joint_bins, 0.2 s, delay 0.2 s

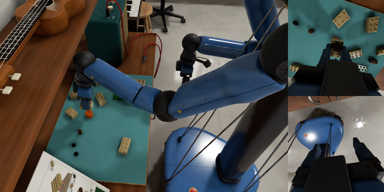R joints 0 -41 138 0 -97 0, 191 -216 741, 0 0 -100, 0 -100 0, 94. L joints -24 31 73 -4 -98 28, 602 -1 792, 14 1 -99, 7 -100 0, 30. Torso joints 594. Base. Camera 331 558 1510, 4 -65 -76, -100 -8 1

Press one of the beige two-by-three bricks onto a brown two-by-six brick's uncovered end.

128 128 128 128 128 128 255 109 126 135 127 121 144 52 128 128 128 128
